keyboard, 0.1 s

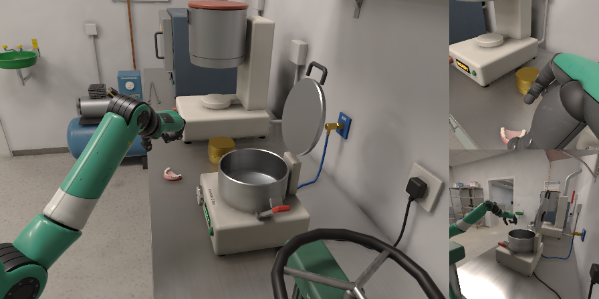R -169 441 845, -26 84 49, 78 -12 61, 40, tips 22 16 153, 22 99 155, 9 54 93. Camera 616, 2 48 88, 100 -3 0

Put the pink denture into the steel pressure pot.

> d9 f16 w2 k1 q2 j1 z2
